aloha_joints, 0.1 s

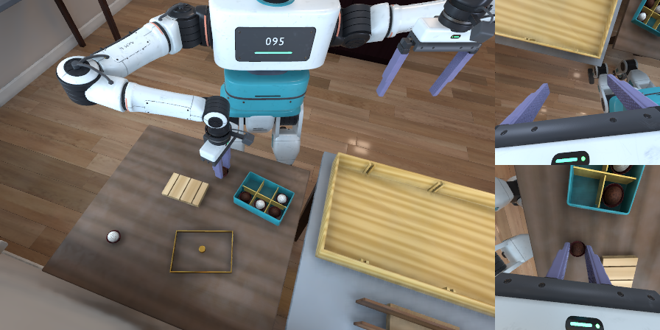R joints 93 44 -105 130 -97 78 27, 325 -150 27, 0 0 -100, 86 -52 0, 34. L joints 148 74 -106 121 -54 115 -126, 280 329 309, 0 0 -100, 0 -100 0, 128. Torso joints 318. Base. Camera 774 -105 735, -55 4 -84, 4 100 2
[2.590, 1.293, -1.845, 2.118, -0.934, 2.014, -2.205, 1.00, 1.618, 0.764, -1.839, 2.264, -1.694, 1.369, 0.478, 0.26, 0.318, 0.000, 0.000, 0.000]

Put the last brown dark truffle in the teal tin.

[2.590, 1.293, -1.845, 2.118, -0.934, 2.014, -2.205, 1.00, 1.618, 0.765, -1.838, 2.264, -1.694, 1.369, 0.478, 0.24, 0.318, 0.000, 0.000, 0.000]
